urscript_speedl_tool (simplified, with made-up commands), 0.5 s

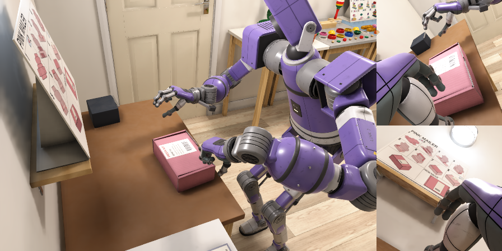R -88 602 928, -77 46 -44, -40 -89 -23, 52, tips 15 13 124, 24 80 126, 6 81 125, -10 40 66. L 89 603 627, -10 99 13, 62 16 -77, 43, tips 16 -18 125, 24 -76 125, 6 -76 126, -10 -41 66. Base. Camera 1538, 1 59 81, 100 -2 0

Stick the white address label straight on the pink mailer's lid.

right: speedl(in_tool([0.000, 0.000, 0.000, 0.00, 0.00, 0.00]), a=5)
right: rq_move(117)
right: set_thumb([0.000, 0.000, 0.000])
right: set_index([0.000, 0.000, 0.000])
right: set_middle([0.000, 0.000, 0.000])
right: set_ring([0.000, 0.000, 0.000])
left: speedl(in_tool([-0.008, 0.017, -0.006, 0.02, -0.01, -0.03]), a=5)
left: rq_move(139)
left: set_thumb([0.000, 0.000, 0.000])
left: set_index([0.000, 0.000, 0.000])
left: set_middle([0.000, 0.000, 0.000])
left: set_ring([0.000, 0.000, 0.000])
set_base([0.000, 0.000, 0.000])
